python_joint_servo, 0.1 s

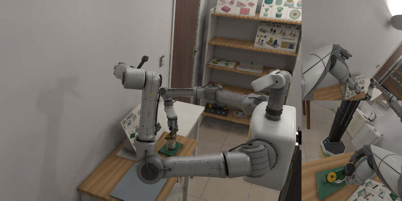R joints 62 53 -62 45 115 -101 -123, 637 -461 177, 0 0 -100, -58 81 1, 52, tips 13 16 134, 25 85 136, 7 85 136, -10 43 71. L joints 71 36 3 105 75 -87 74, 650 108 768, -4 -89 -45, -98 13 -16, 104, tips 9 10 133, 25 -112 135, 7 -113 135, -11 -113 131. Torso joints 856. Base. Camera 102 1242 1252, 34 -83 -44, -92 -39 3
right.servo_j([1.080, 0.916, -1.084, 0.783, 2.008, -1.754, -2.141])
right.gripper.move(0.052)
right.move_thumb(0.013, 0.016, 0.134)
right.move_index(0.025, 0.085, 0.136)
right.move_middle(0.007, 0.085, 0.136)
right.move_ring(-0.010, 0.043, 0.071)
left.servo_j([1.240, 0.624, 0.044, 1.837, 1.304, -1.517, 1.286])
left.gripper.move(0.104)
left.move_thumb(0.009, 0.010, 0.133)
left.move_index(0.025, -0.112, 0.135)
left.move_middle(0.007, -0.113, 0.135)
left.move_ring(-0.011, -0.113, 0.131)
torso.move(0.856)
base.move(0.000, 0.000, 0.000)

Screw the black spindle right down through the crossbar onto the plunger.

right.servo_j([1.082, 0.911, -1.084, 0.774, 2.006, -1.757, -2.143])
right.gripper.move(0.050)
right.move_thumb(0.013, 0.019, 0.134)
right.move_index(0.025, 0.083, 0.136)
right.move_middle(0.007, 0.083, 0.136)
right.move_ring(-0.010, 0.044, 0.070)
left.servo_j([1.240, 0.623, 0.043, 1.835, 1.304, -1.516, 1.285])
